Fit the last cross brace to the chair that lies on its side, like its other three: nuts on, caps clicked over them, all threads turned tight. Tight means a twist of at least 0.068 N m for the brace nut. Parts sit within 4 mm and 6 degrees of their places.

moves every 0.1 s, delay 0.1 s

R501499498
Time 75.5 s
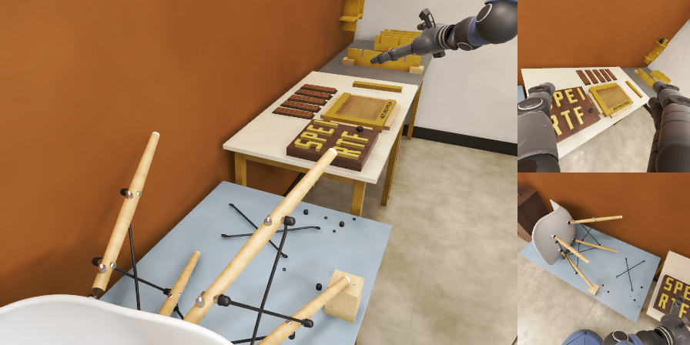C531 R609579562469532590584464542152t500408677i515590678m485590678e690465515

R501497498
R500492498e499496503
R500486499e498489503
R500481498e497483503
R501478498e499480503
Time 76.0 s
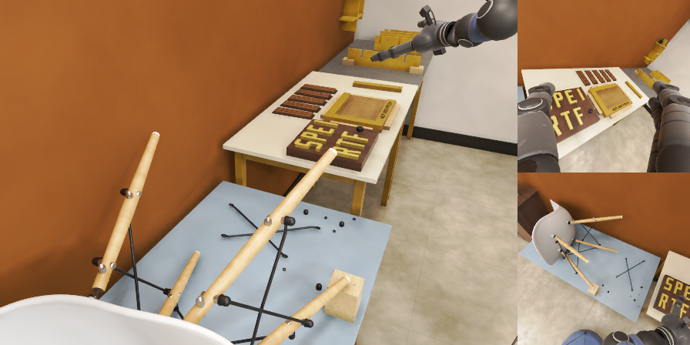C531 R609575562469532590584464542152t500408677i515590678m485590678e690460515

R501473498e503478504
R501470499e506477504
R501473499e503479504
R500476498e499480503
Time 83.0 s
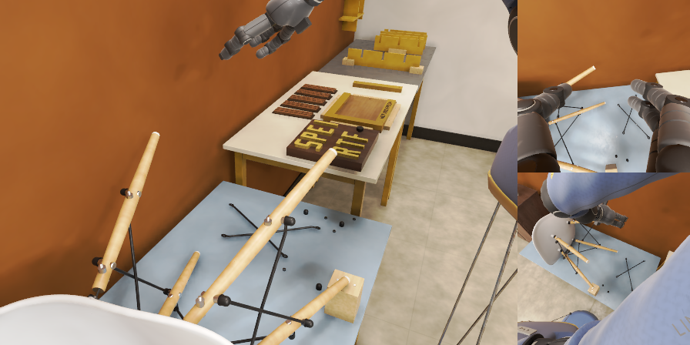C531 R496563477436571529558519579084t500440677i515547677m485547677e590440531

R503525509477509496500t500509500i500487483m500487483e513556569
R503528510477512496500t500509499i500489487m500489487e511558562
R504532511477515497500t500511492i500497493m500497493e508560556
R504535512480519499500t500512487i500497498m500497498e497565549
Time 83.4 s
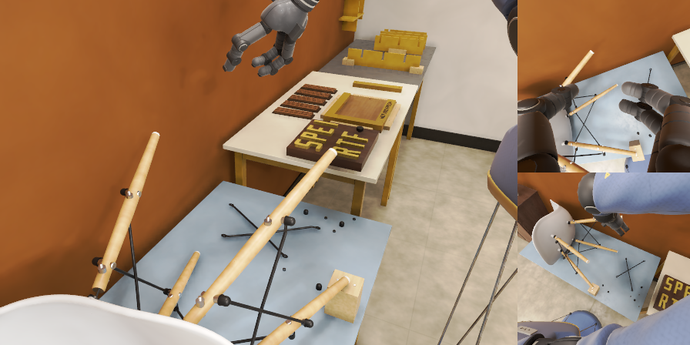C531 R497574481443580516569537562060t500450676i515533661m485533661e593462555

R504537512483522501500t500512484e490564539
R504538512485524503500t500511492
R504537512485525504500t500506501i500494498m500494498
R505535512485525504500t500497503i500499500m500499500
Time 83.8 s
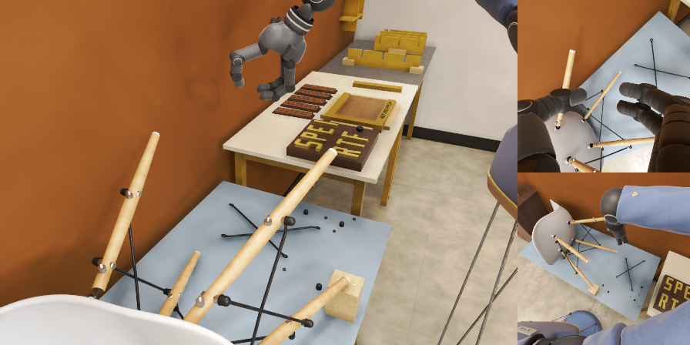C531 R498590487445583513582551526042t500466661i515531660m485531660e589481566

R505535512486525504500t500499496e496526512
R505535512486525504500t500501495i500502501m500502501e496524510
R505536512486525504500t500501497i500501500m500501500e497527511
R504536512485525504500t500504498i500495498m500495498
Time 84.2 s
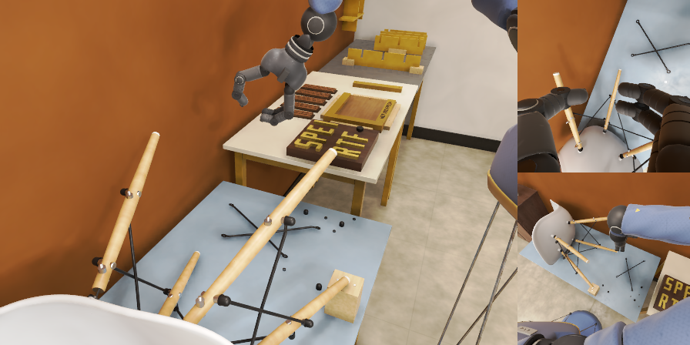C531 R500606493445582515581556483041t500466659i515530660m485530660e586490569

R504535513485525504500t500502499i500501500m500501500
R505535513485525504500
R505535512486525505500i500503501m500503501
R505536512486525505500
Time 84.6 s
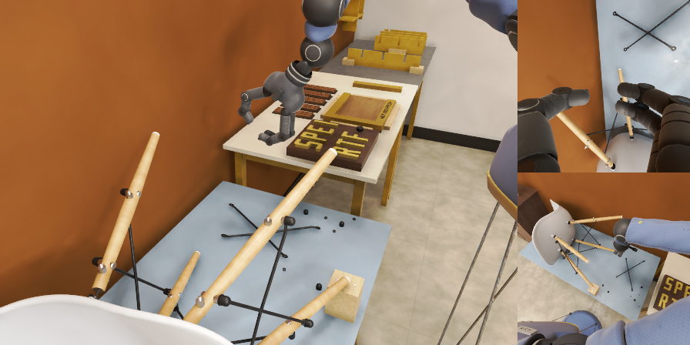C531 R501622499446583517564553444039t500468658i515530660m485530660e585502573

R504536512486525505500
R505537513486525505500
R505538513486525505500
R505539513486525505500
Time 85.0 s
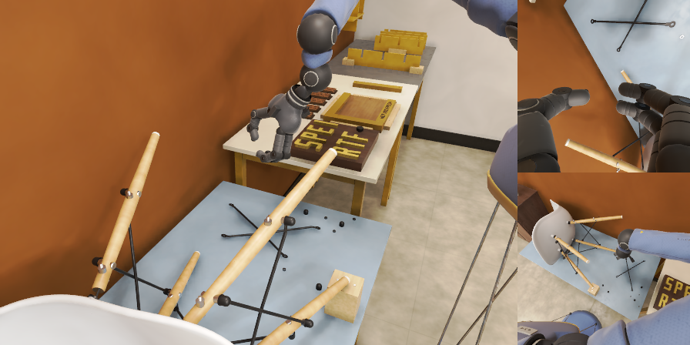C531 R502638504447583520534542416040t500468658i515530660m485530660e584513576

R504541513485525505500
R504541513485524502500
R504541514485524498500
R503540513485522493500e501516503
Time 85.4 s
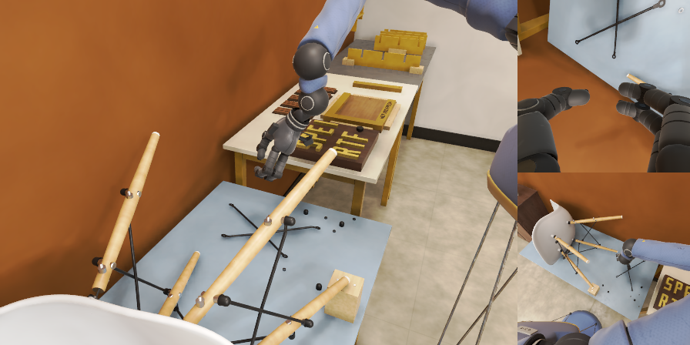C531 R504656511451585521498523403040t500468658i515530660m485530660e584524578

R503540513484521488500e497510500
R501539512485519484500
R501540512486518482500
R501544511487515481500e476512488
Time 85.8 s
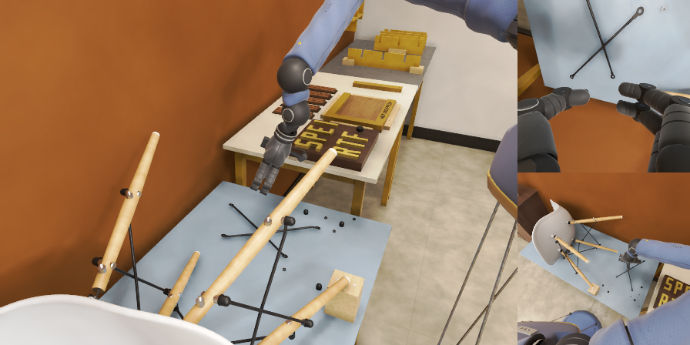C531 R505674516473595513471505404040t500468658i515530660m485530660e579528576

R501548511489511481500e471515485
R501545509492506485500e475525487
R502539506495502491500e487533494
R503531503497500496500e497534500
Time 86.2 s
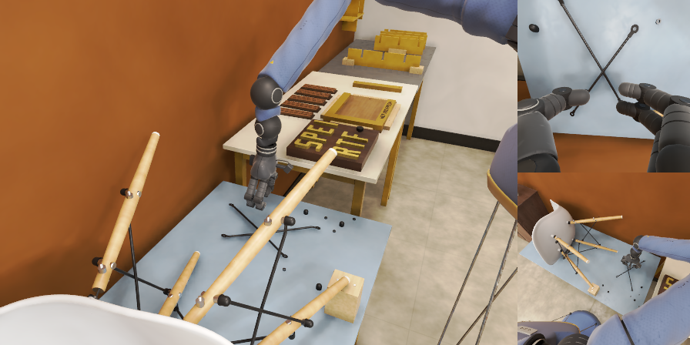C531 R505694520498600502458500409040t500468658i515530660m485530660e570537571

R502522501499500499500
R501512500e502518501
Re502512501
hold
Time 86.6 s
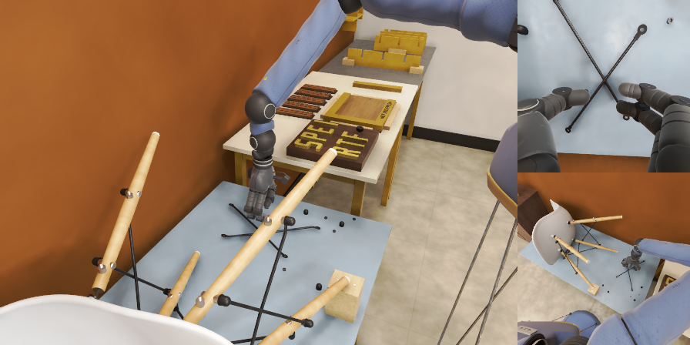C531 R506703521500600500458500409040t500468658i515530660m485530660e570544571

hold
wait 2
R501498499
R501497498
R501496498
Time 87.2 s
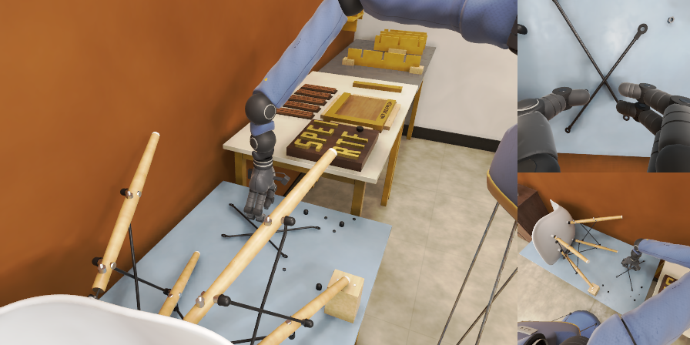C531 R506703521500600500458500409040t500468658i515530660m485530660e570544572

hold
hold
hold
R500506499e499510499
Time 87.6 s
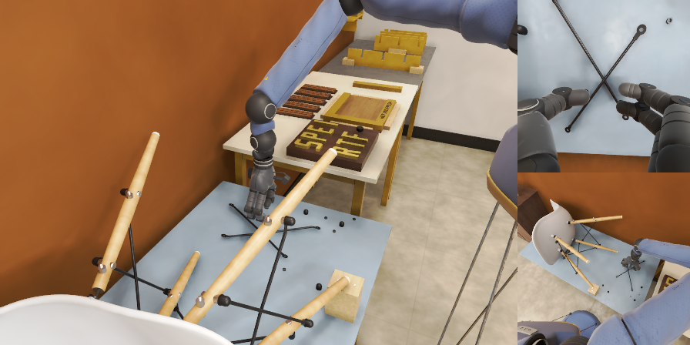C531 R506702521500600500458500409040t500468658i515530660m485530660e570544572

R500514499e498520498
R500524499e498530497
R498529499500499500500e501535498
R499533498e498535495
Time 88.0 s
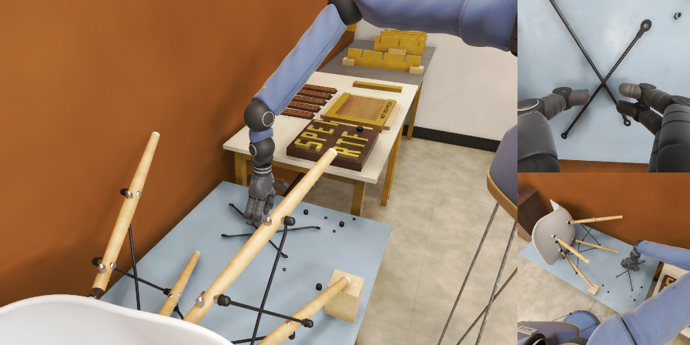C531 R505714520501600500459500409040t500468658i515530660m485530660e570554571

R500532499
R500525499
R500518498
R501509499
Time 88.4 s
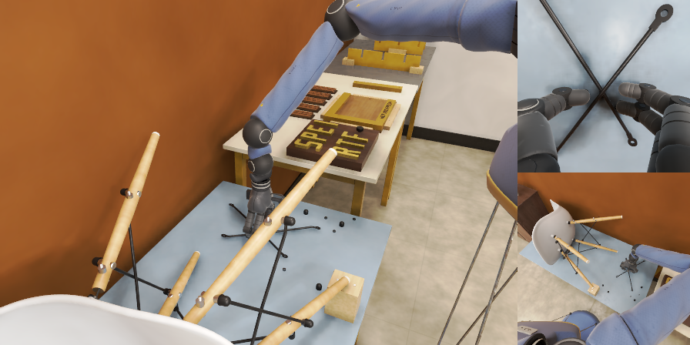C531 R505724520501600500459500409040t500468658i515530660m485530660e568562568

hold
hold
hold
R500499499
R500500499
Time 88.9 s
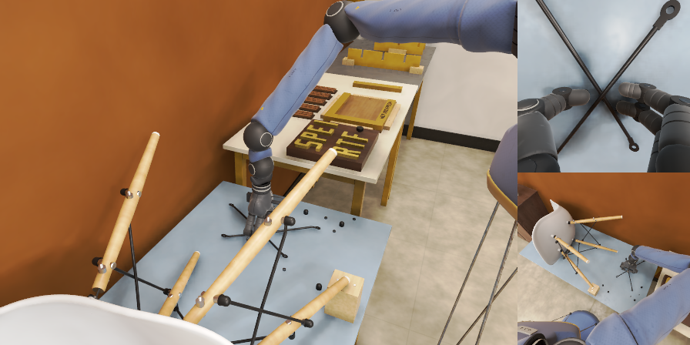C531 R504725520500600500459500409040t500468658i515530660m485530660e567563568

R500501499
R501502499
R501502499
R501498499
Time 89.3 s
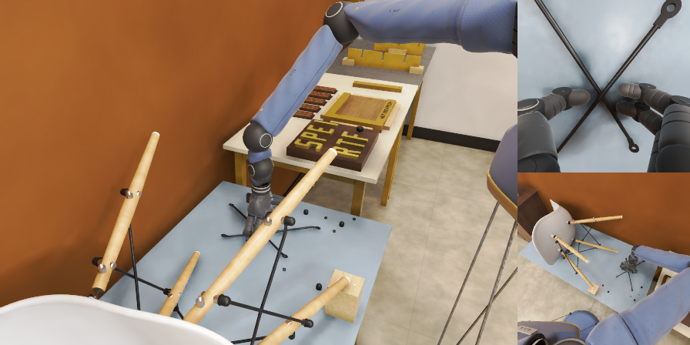C531 R504725520500600500459500409039t500468658i515530659m485530659e567563568

Rt500500501
hold
hold
hold
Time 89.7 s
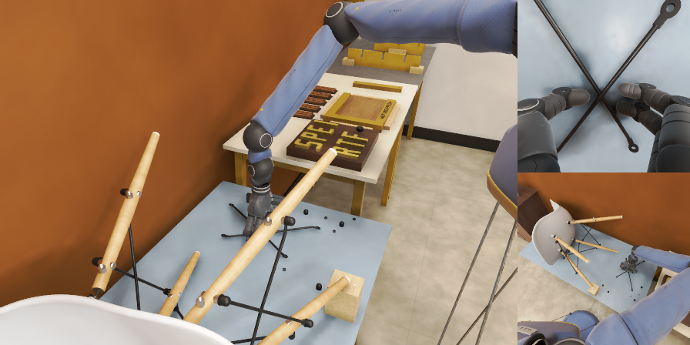C531 R504725520500600500459500409040t500468659i515530660m485530660e567563568

hold
Rt500506500i500495500m500495500
hold
Ri500495500m500495500
R501499499t500502500i500495500m500495500
Rt500502500i500495500m500495500
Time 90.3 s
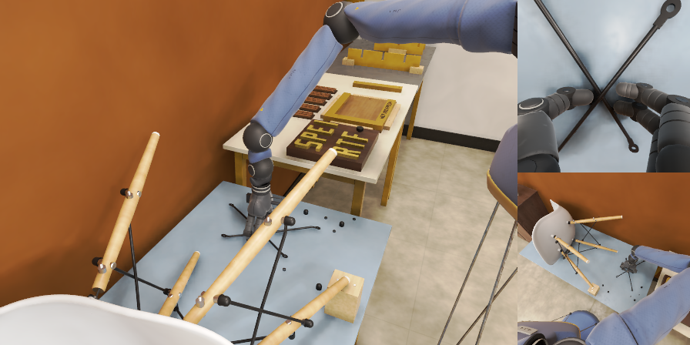C531 R504725520500600500459500409029t500474659i515525660m485525660e567563568

R500500499t500502500i500495500m500495500
Rt500503500i500495500m500495500
Rt500503500i500495500m500495500
Rt500504500i500495500m500495500
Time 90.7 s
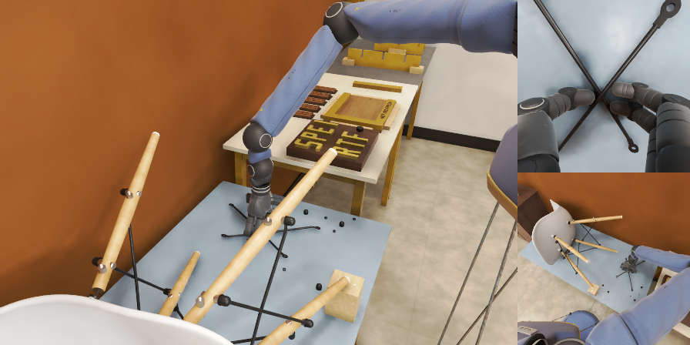C531 R504725520500600500459500409021t500476658i515519660m485519660e567563568

Rt500504500i500495500m500495500
Rt500501500i500499500m500499500
R502498500t500504497i500497498m500498498
R502496500t500507496i500495497m500495497
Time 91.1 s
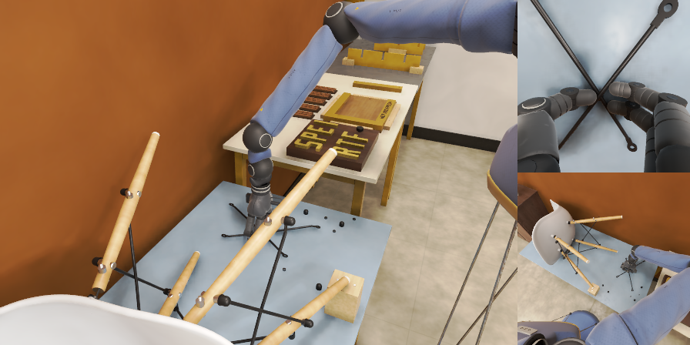C531 R504725520500600500459500409017t500478659i515517660m485517660e567563568

R501491499t500507496i500494497m500494497
R500486499t500509496i500492497m500492497
R500482499
R501480499501501500500
